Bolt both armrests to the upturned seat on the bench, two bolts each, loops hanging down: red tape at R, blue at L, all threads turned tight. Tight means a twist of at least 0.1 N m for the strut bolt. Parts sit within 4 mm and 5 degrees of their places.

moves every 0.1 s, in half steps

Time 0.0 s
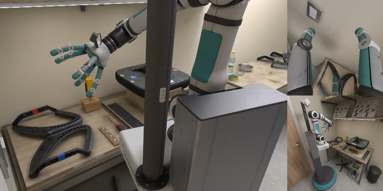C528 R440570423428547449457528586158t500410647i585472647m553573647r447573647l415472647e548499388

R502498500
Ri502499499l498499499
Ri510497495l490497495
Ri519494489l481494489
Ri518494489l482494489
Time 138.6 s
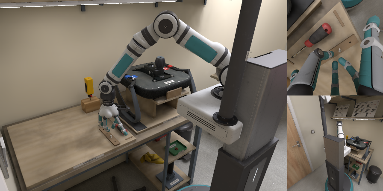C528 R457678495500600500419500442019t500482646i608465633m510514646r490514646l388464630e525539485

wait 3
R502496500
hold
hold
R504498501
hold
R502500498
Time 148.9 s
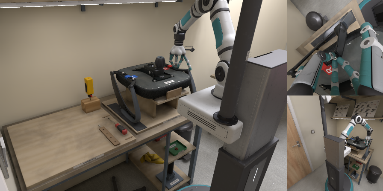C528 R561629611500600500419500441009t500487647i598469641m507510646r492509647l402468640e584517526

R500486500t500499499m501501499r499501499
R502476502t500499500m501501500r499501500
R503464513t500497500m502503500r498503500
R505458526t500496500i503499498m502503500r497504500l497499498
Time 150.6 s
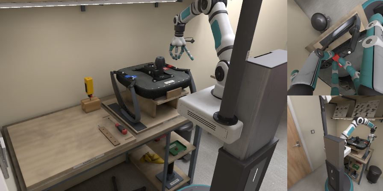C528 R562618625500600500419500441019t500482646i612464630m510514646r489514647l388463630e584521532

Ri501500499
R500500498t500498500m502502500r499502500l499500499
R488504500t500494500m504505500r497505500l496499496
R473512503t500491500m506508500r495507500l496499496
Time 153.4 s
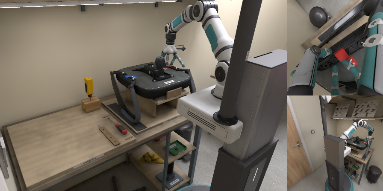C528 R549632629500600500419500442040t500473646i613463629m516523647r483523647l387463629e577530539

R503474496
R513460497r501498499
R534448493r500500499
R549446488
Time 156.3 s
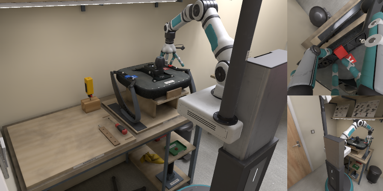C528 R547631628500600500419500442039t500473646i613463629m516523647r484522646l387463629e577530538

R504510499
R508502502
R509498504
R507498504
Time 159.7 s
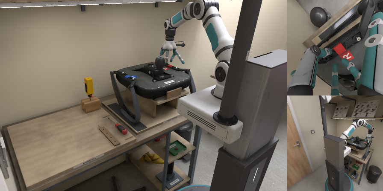C528 R547626628500600500419500442039t500473646i613463629m516523647r484522647l387463629e577528537

R498526498
R501524496
R501520496
R504510501
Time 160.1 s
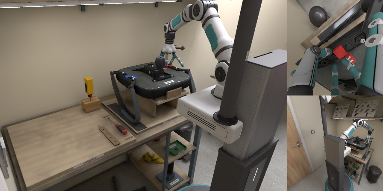C528 R547632627500600500419500442039t500473646i613463629m516523647r484522647l387463629e577530538

R507502504
R511498504
R511498504
hold
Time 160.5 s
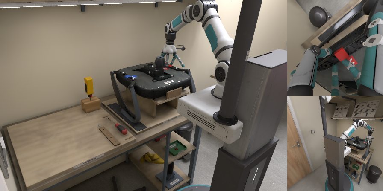C528 R548632629500600500419500442040t500473646i613463629m516523647r484523647l387463629e577531539

hold
R498494498
R497490495
R503474495
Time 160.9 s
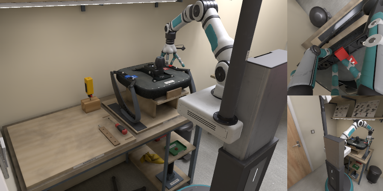C528 R548632628500600500419500442040t500473646i613463629m516523647r484523647l387463629e577530538

R515460495
R534448493
R549446488
R552458486
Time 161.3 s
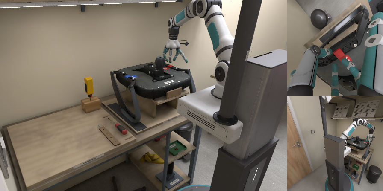C528 R554622627500600500419500442039t500473646i613463629m516523647r483522647l387463629e581525534

R543472488
R530484492
R520490494
R511496496
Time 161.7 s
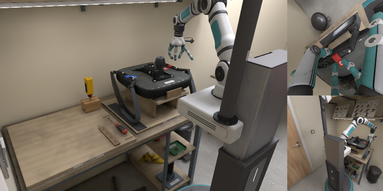C528 R561618625500600500419500441039t500473646i613463629m516523647r484522647l387463629e584521532

hold
hold
hold
hold
R491502506
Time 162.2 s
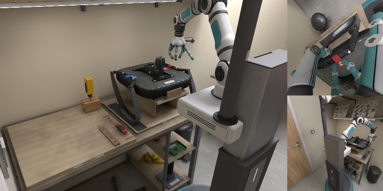C528 R562618625500600500419500442039t500473646i613463629m516523647r484522647l387463629e584521532

R479508514
R467516524
R457522532
R450530537
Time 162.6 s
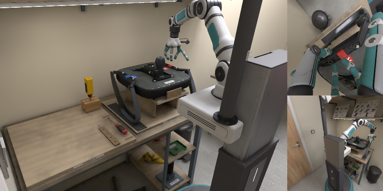C528 R555621631500600500419500441039t500473646i613463629m516523647r484522647l387463629e581527537

R450536537
R464536525
R481530512
R495518505
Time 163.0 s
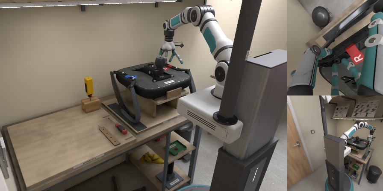C528 R547629637500600500419500442039t500473646i613463629m516523647r484522647l387463629e576537543

R500510500
R502508498
R502510498
R502508498m501500500r500501500
hold
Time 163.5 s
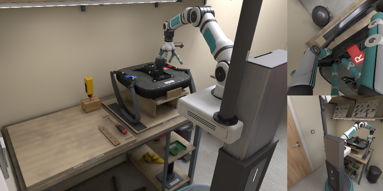C528 R546630637500600500419500442038t500473646i613463629m516521646r484521646l387463629e576538544

hold
Rm500502501r500503501
R506506499
hold
R506506499
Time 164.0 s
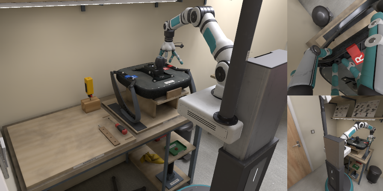C528 R547630637500600500419500442038t500473646i613463629m516522646r484521646l387463629e576538544

R507506497r500503502
R509506498m500502502
hold
hold
Rm501500501
hold
Rr500502501
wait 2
R505502497
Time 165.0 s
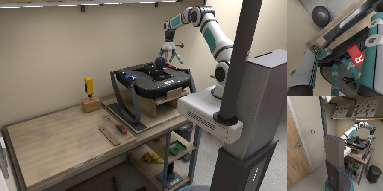C528 R547630637499600500419499442039t500473646i613463629m516523647r484522647l387463629e577538544

R505496497
R507482495
R512468490m501499500
R525458477m500499499r500499499
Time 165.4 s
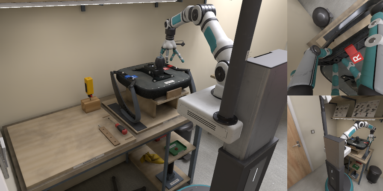C528 R549626636500600500419500442041t500473646i613463629m517523648r484524648l387463629e577536543

R540456465
R547464461r500498499
R544474462
R537484469
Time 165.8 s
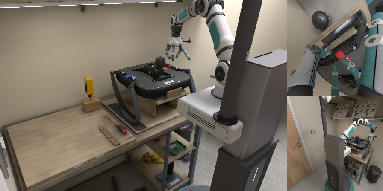C528 R558619628500600500419500442039t500473646i613463629m516522647r484522647l387463629e582525535

R530490473
R520494482
R513494488
hold
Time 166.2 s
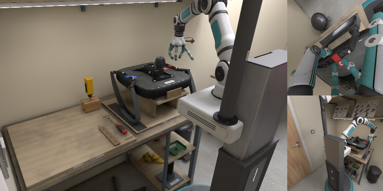C528 R562618625500600500419500442039t500473646i613463629m516522647r484522647l387463629e584521531

R503498496
hold
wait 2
R506478491t500503500m498497500r502497500
R512454480t500506500m497496500r503496500
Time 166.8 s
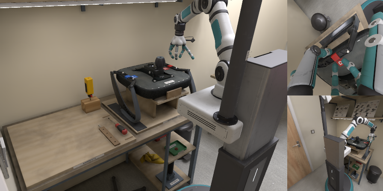C528 R562615624500600500419500442037t500474646i613463629m516521647r484521647l387463629e585520530

R516428462t500504500m497496500r503496500
R513414446t500504500m497496500r503496500
R499412422t500504500m497496500r503496500
R483422401m497496500r503496500
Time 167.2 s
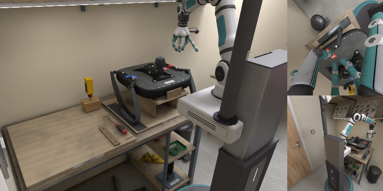C528 R563598610500600501419500442025t500480646i613463629m512516647r488517647l387463629e588510517

R462446388t500503499i499500501m498497499r502497499
R440470384t500512494i496501504m493491494r507490494l502501502
R422486390t500500501i499500500m499499499r501499499l500501500
R411492396t500506497i499500501m496495497r504495497l502501501
